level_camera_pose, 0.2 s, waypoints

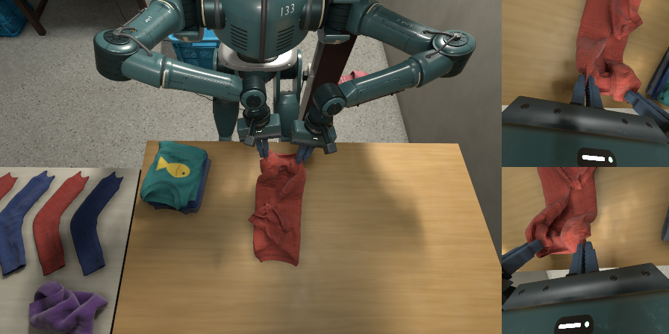R 50 744 405, 17 95 -24, -98 17 -4, 3. L 156 746 386, -17 95 -25, -99 -16 5, 5. Base. Camera 859, 1 90 43, 100 -2 0
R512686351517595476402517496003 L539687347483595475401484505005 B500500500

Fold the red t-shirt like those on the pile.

R512683347518595475402517496000 L539684343483595475401484505000
